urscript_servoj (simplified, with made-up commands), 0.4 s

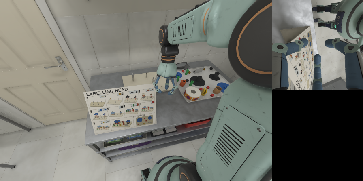R joints 4 9 104 -1 80 -147, 358 -27 1151, -32 0 -95, -77 59 26, 41, tips 0 -32 146, 23 13 146, -23 13 146. Torso joints 316. Base. Head -12 50. Camera 44 194 1564, 63 -14 -76, -21 -98 0
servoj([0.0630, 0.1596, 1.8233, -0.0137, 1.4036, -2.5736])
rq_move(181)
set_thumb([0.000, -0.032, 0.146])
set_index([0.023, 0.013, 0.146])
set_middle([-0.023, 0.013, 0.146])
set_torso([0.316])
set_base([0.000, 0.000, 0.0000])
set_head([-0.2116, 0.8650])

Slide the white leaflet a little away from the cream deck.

servoj([-0.1306, 0.3697, 1.4857, 0.0600, 1.6156, -2.6480])
rq_move(175)
set_thumb([0.000, -0.030, 0.146])
set_index([0.027, 0.015, 0.146])
set_middle([-0.027, 0.015, 0.146])
set_base([0.000, 0.000, 0.0002])
